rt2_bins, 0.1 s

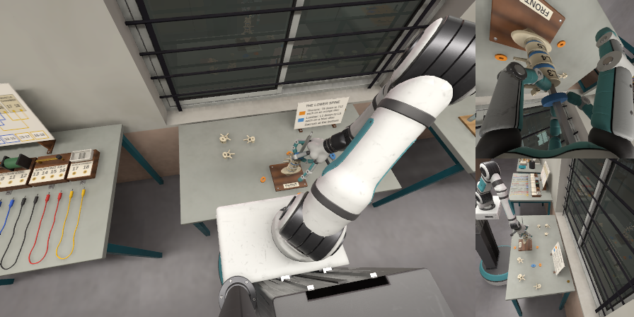R 381 -153 212, 21 53 -82, 32 76 57, 37, tips 0 -23 130, 94 -31 143, 17 23 133, -16 23 133, -94 -30 143. Base. Camera 6 175 981, 47 -8 -88, -16 -99 0

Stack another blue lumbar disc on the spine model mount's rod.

0 128 128 128 128 128 128 219 128 128 128 129 128 128 128 128 128 128 128 128 127 128 128 128 128 128
